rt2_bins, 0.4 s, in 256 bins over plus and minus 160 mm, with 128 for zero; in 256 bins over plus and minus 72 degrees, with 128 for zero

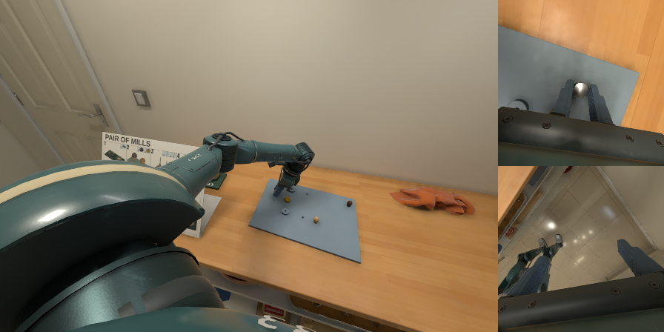R 390 -546 1254, 0 0 -100, 0 -100 0, 110. L 539 376 907, -17 29 -94, 86 51 0, 24. Base. Head 47 37. Camera 89 63 1440, 55 58 -60, 73 -68 0

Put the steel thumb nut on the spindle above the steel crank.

0 128 128 128 128 128 128 0 128 128 157 128 128 128 217 128 128 128 128 128
